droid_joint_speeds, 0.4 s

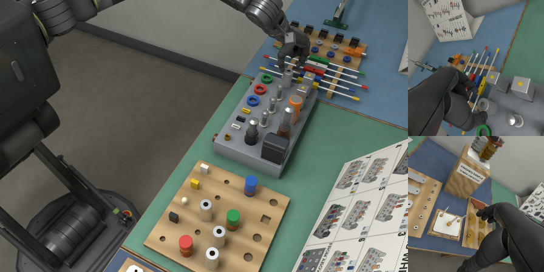R joints 115 75 -90 116 -104 84 -128, 443 -352 248, 0 0 -100, 98 -19 0, 96, tips 15 -12 123, 21 106 124, 4 106 125, -13 107 122, -28 104 102. L joints 111 68 -115 79 63 -70 72, 528 570 124, 0 0 -100, -58 -82 0, 23, tips 15 -20 124, 15 -74 126, 6 -44 74, -10 -41 66, -21 -39 59. Torso joints 304. Base. Camera 773 -259 807, -35 54 -77, 84 54 -1

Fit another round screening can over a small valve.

[0.00, 0.00, 0.00, 0.00, 0.00, 0.00, 0.00, 0.00, 0.000, 0.000, 0.000, 0.000, 0.000, 0.000, 0.000, 0.000, 0.000, 0.000, 0.000, 0.000, 0.000, 0.000, 0.000, 0.12, 0.00, 0.10, -0.02, 0.04, -0.17, -0.13, 0.76, 0.000, 0.000, 0.000, 0.000, 0.000, 0.000, 0.000, 0.000, 0.000, 0.000, 0.000, 0.000, 0.000, 0.000, 0.000, 0.000, 0.000, 0.000, 0.000]
